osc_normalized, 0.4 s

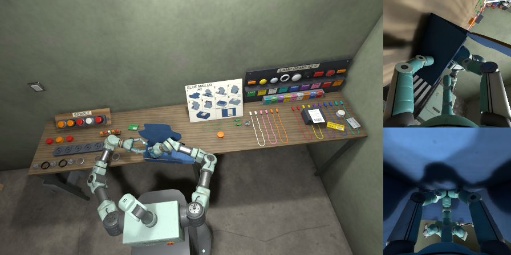R 550 84 869, 20 72 -66, -79 52 32, 2, tips 0 -11 146, 9 6 146, -6 2 144. L 556 115 925, -19 -92 -34, 81 -34 47, 50, tips 0 31 146, 31 -21 147, -26 -15 146. Base. Camera -188 -295 2238, 55 4 -83, -9 -99 -10

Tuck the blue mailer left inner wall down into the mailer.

[0.001, 0.008, 0.001, -0.003, 0.002, 0.003, 0.65, 0.000, -0.006, 0.001, 0.014, 0.004, 0.001, -0.026, 0.023, 0.008, -0.001, -0.003, 0.002, 0.000, 0.000, 0.000, 0.48, 0.000, 0.000, 0.000, -0.015, 0.030, 0.001, 0.000, 0.000, 0.000, 0.000, 0.000, 0.000]
